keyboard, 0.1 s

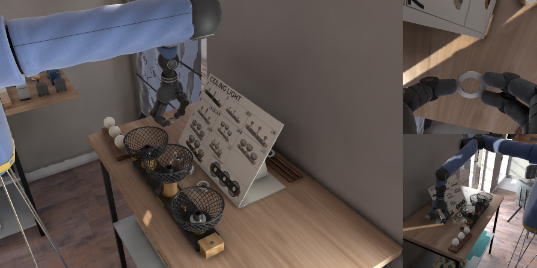R -134 808 1315, -3 100 7, -74 2 -67, 34, tips 0 -30 159, 15 27 160, -15 27 161. Base. Camera 877, -1 55 83, 100 2 0

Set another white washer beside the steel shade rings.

> d6 f1 s18 q10 x15
